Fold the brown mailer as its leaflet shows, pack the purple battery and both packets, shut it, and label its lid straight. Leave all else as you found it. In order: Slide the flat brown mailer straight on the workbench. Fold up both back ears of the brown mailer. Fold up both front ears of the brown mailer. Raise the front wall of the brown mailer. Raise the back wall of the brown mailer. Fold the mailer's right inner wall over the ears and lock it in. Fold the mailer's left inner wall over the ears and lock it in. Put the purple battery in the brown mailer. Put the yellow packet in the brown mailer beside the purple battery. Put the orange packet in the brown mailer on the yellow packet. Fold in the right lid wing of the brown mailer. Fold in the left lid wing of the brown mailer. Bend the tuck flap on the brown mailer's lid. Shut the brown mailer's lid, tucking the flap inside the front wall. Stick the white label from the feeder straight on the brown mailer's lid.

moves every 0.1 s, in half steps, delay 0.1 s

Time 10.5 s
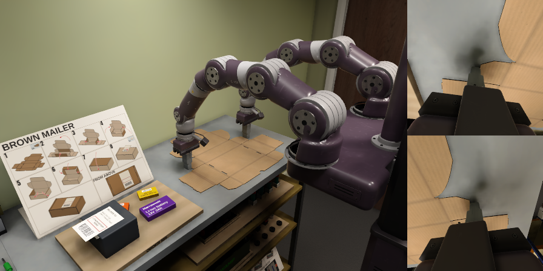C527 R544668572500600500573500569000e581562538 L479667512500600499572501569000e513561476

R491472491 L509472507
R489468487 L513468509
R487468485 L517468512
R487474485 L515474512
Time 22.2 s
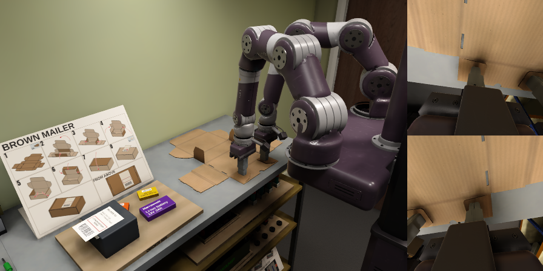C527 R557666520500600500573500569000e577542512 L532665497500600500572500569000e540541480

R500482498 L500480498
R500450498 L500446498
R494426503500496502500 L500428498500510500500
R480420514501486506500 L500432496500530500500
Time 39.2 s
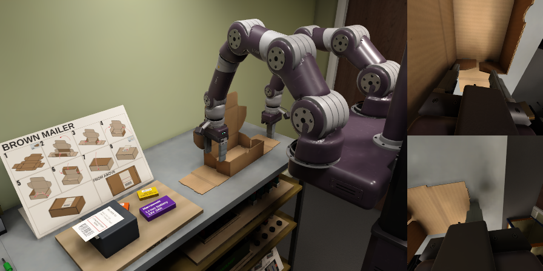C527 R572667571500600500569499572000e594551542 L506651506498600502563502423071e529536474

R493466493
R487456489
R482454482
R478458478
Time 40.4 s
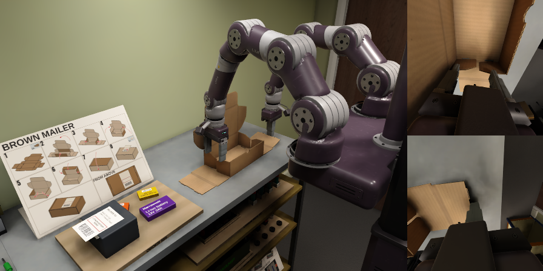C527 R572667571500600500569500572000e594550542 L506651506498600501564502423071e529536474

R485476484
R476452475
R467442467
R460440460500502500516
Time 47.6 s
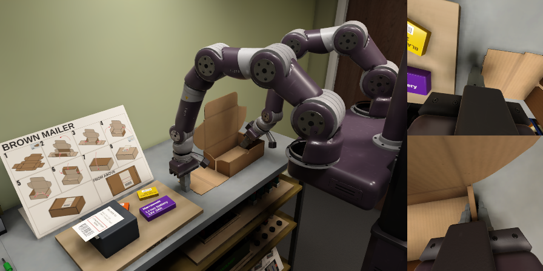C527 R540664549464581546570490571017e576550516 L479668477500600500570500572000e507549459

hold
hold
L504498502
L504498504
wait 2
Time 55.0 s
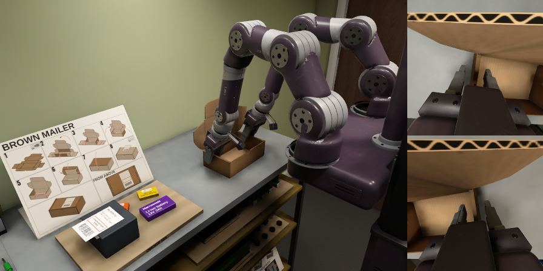C527 R542652546477596515569505572044e583534520 L504651508484596523571495570044e530532471

R528430499479502468500 L499430466468498479500
R541432512491498487500 L481434448
R550450525498480498500 L461454428496498498500
R553472536502460500500 L444478416498492498506
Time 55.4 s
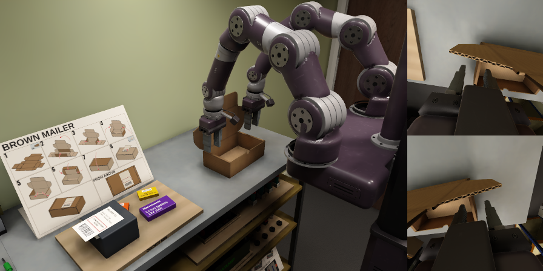C527 R548638548495600503568501573044e588526520 L502638500496600505570499572044e529524464

R550490543502450500500 L436496417498470498500
R546496545502446500500 L437502423498446498508
R538496538502452502500 L441502428498434498500
R531496527502462502500 L443500426498434498509
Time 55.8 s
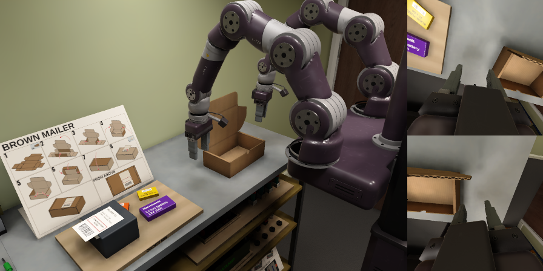C527 R558636557493600502537501593044e595525525 L488637483497600504548498588058e521523455

R521498514502480500500 L441498424498434500500
L441500424498432500507
L441500426498432498500
L441500428498434498500
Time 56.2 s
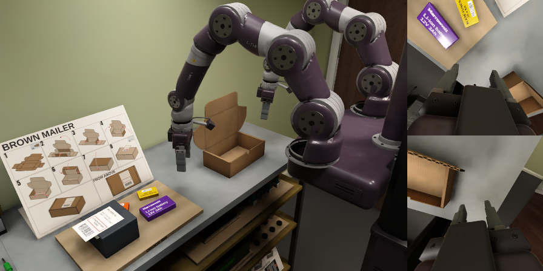C527 R561636560492600502525500597044e597525527 L476637468498600502501498600074e513525446

L441500426498432498500
R502498498500498500500 L443504428498434498500
L448518434498438498500
L457532445498446500500
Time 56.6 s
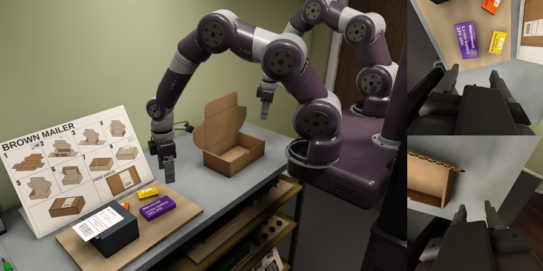C527 R561636560492600502524500597044e597525527 L463638453500600501455499589074e506529438

L475540467498466500500
L493538487
L500524498
hold
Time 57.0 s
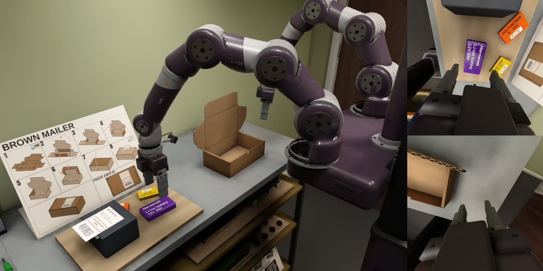C527 R561636560492600502524500597044e597525527 L458646447501600500438500578074e501536436

hold
L504498498
hold
hold
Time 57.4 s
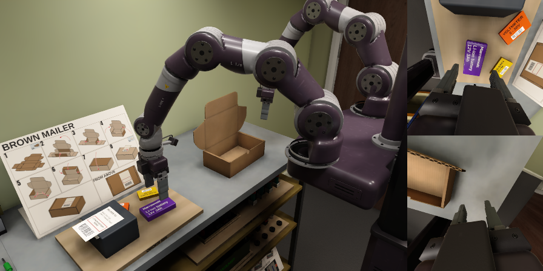C527 R561636560492600502524500597044e597525527 L458647447500600500438500578074e501536436

R504498500
L504498500
hold
hold
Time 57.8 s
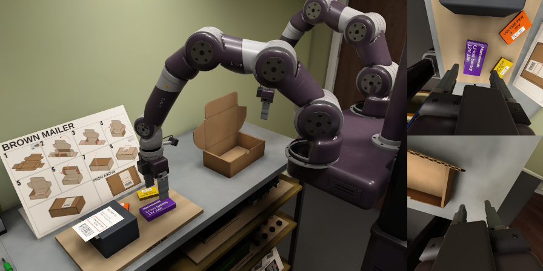C527 R561635560492600502525500597044e597524527 L459647447500600500438500578074e501535436

hold
L499522494500498500495
L497546488
L497558490
L499558494500498502500
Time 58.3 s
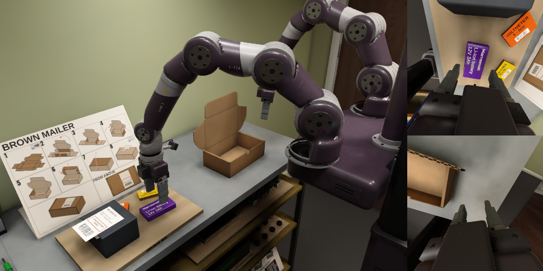C527 R561635560492600502524500597044e597524527 L458653445500600500437500578069e498542436

L502548496
L504534498
L502516500
L502504500
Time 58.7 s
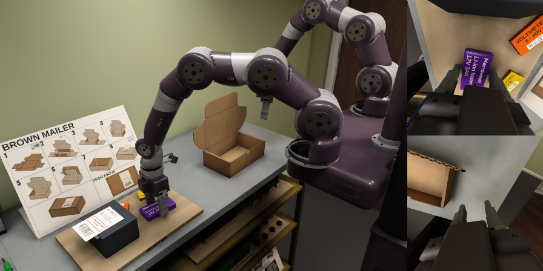C527 R561635560492600502524500597044e597524527 L458663445500600500436500577069e496548436

hold
L502498500500500500475
L502496500
hold
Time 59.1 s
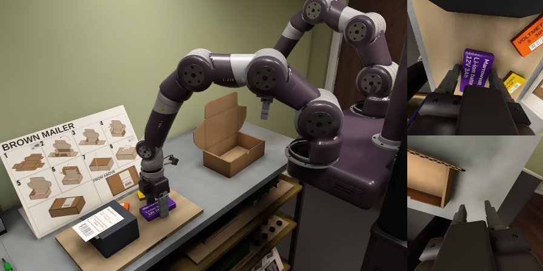C527 R561635560492600502524500597044e597524527 L458663445500600500436500577055e496548436

hold
hold
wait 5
L502460500
L502424500
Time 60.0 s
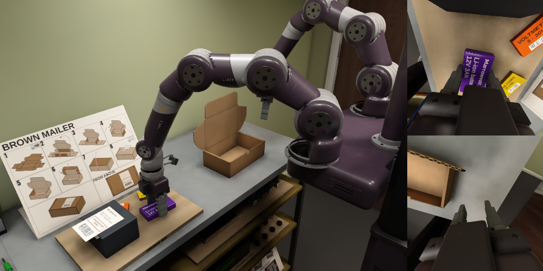C527 R561636560492600502524500597044e597524527 L458661445500600500436500577056e496546436

L502400500
L508396505500502500500
L525410527500516498500
L547436551500532498500
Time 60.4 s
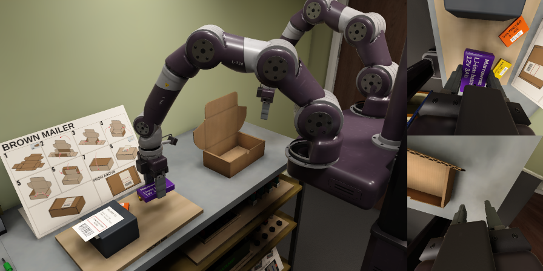C527 R561635560492600502525500597044e597524527 L460641447499600500440500580056e504531436

L563468571500542500500
L570488582500548500500
L574498584500550498500
L574500582500548498500
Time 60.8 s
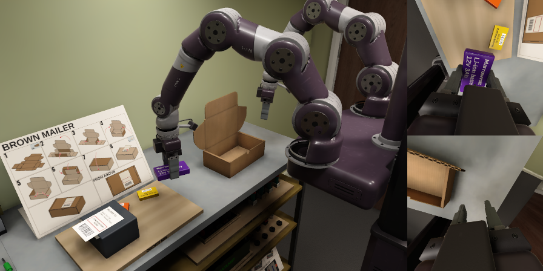C527 R561636560492600502525500597044e597524527 L473637464499600499469500595056e512525445

L574502582502548498500
L576502584502550498500
L576502584502550500500
L574500582500548500500
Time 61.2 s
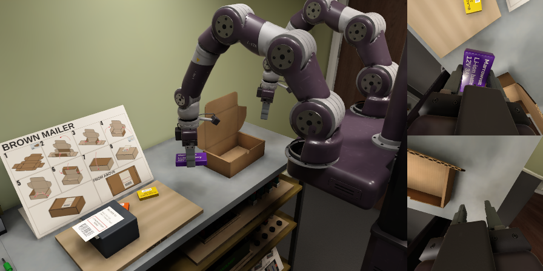C527 R561636560492600502524500597044e597524527 L488638482499600500505500600056e521525456

L572500582500548498500
L572502584502550498500
L574502584502550498500
R502498498 L574500584502548500500
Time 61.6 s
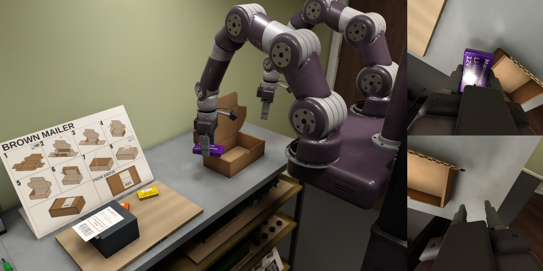C527 R561636560492600502525500597044e597524527 L503639499500600499539501592056e529526467

L574500584502548500500
L574502582500548498500
L572502582500536498500
L572502584502524498500
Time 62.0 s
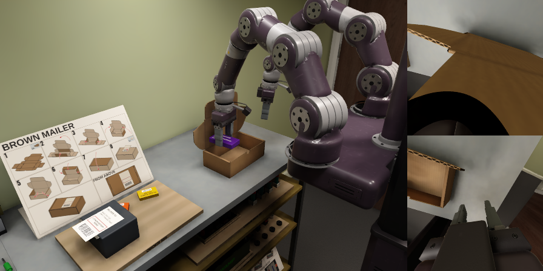C527 R562636560492600502525500597044e597524527 L519640517499600499566501575056e539530477

L572510582
L567522575502504500500
L547554553
L525582529
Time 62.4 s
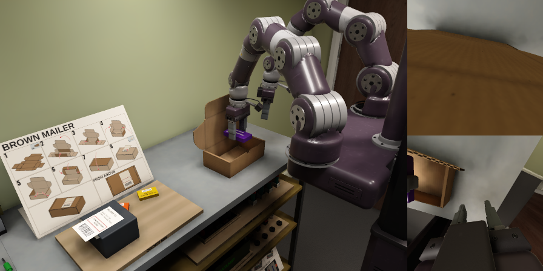C527 R562636560492600502524500597044e597524527 L532646532499600499570501572056e546539486

L511592509
L502584500
L500564498
L500544498
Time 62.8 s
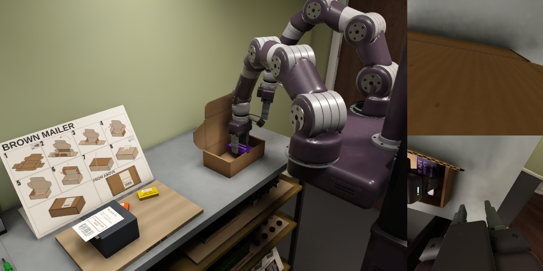C527 R562636560492600502524500597044e597524527 L533663534500600499570501572056e546553491

L500520496
L500506496
hold
hold
L500500498500500500512
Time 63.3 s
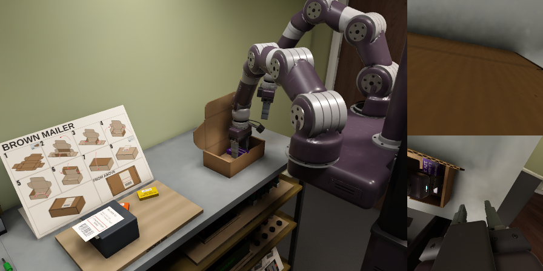C527 R562636560492600502524500597044e597524527 L533666534500600500570500572056e546555491

hold
hold
hold
L500476498
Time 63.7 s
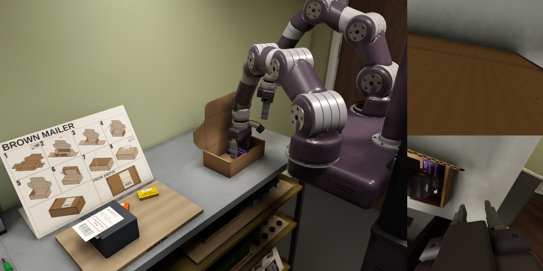C527 R562636560492600502524500597044e597524527 L533666534500600500570500572068e546556491

L500438498
L498408496
L497394494
L484402478
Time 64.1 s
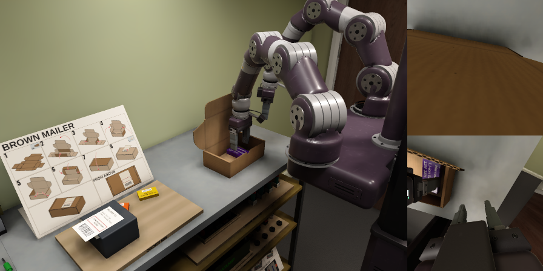C527 R562636560492600502524500597044e597524527 L533650534500600500570500571068e546542487

L463422452
L445450430
L434476417498502500500
L430492413498506500505
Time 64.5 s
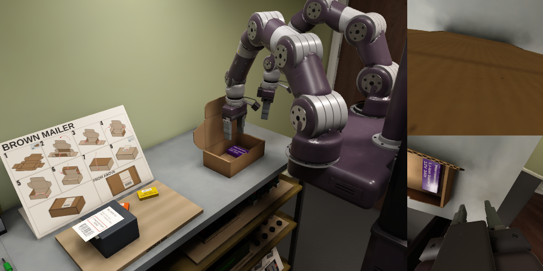C527 R562636560492600502524500597044e597524527 L522638521500600500570500571068e541530478

L429496410498510500500
L429496410500514500503
L429496410500514500500
L431498411498514500504
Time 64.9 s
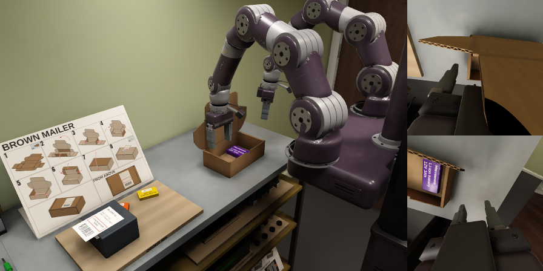C527 R562636560492600502524500597044e597524527 L507638503500600501576499565076e532526468

L429498412498514502500
L422498418498514502504
L415498425500514500500
L408498434500516500500
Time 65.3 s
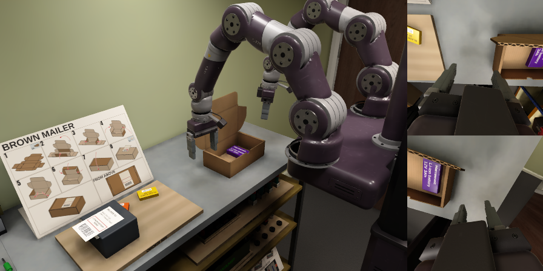C527 R562636560492600502524500597044e597524527 L491638486500600501583499556084e522525458

L401498444498516502500
L398498451498514502500
L398498453500514502500
L398498453500514502500
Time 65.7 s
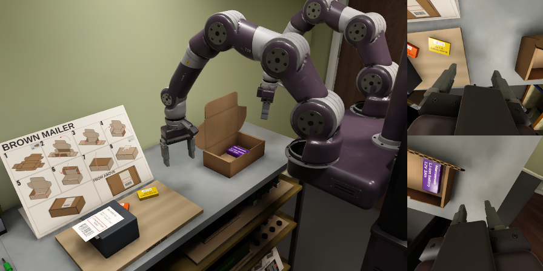C527 R561636560492600502524500597044e597524527 L469637475501600501588499547084e511530451

L396500453500514502500
L406510458500512502500
L423528466500508502500
L450540477498506502500
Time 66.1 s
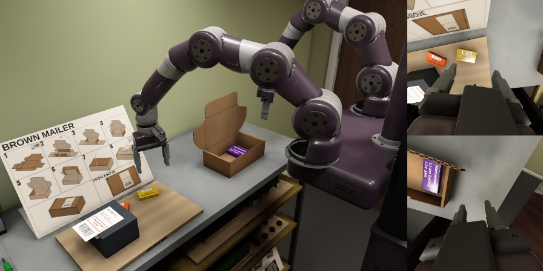C527 R561635560492600502524500597044e597524527 L450640467501600501592499539084e500540446

L479540488
L496530496500500502500
hold
hold
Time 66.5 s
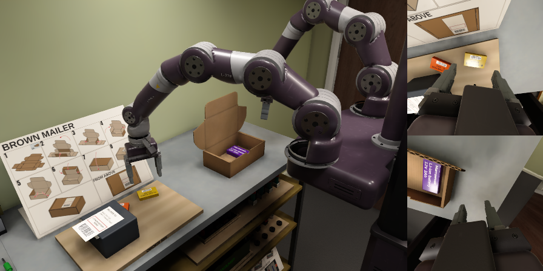C527 R561636560492600502524500597044e597524527 L447646465500600500592500538084e498546446

L502498500
hold
hold
L502522500500500500497
L502546500
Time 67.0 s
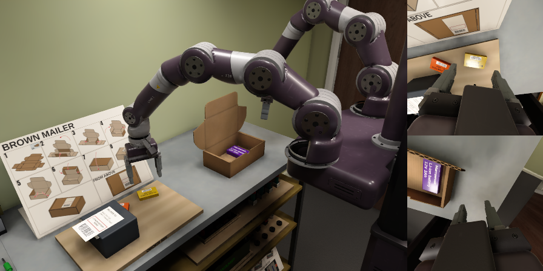C527 R561635560492600502524500597044e597524527 L447648465500600500592500538081e497547446

L502560500
L502558500
L504548498
L504532498
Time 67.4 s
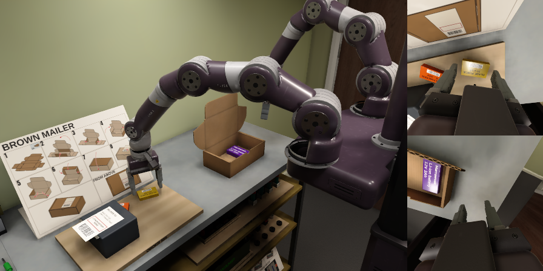C527 R561636560492600502524500597044e597524527 L447661465501600500592500538081e495557447

L502516498
L502504500
hold
L502498500500500502496
